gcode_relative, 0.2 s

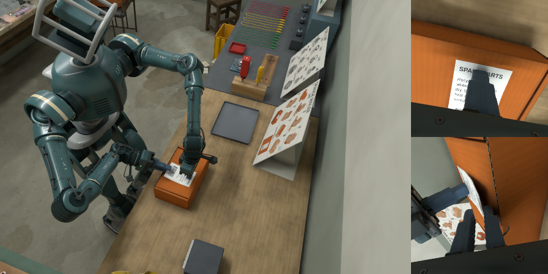R 397 -54 99, 85 37 -38, -40 -4 -92, 14. L 491 -36 93, -4 -5 -100, 12 -99 4, 0. Base. Camera 804 -584 1100, -27 58 -77, 88 47 5

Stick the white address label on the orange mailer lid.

T1 G91 G1 X0.0 Y0.0 Z0.0 A0.0 B0.0 C0.0 S16.2
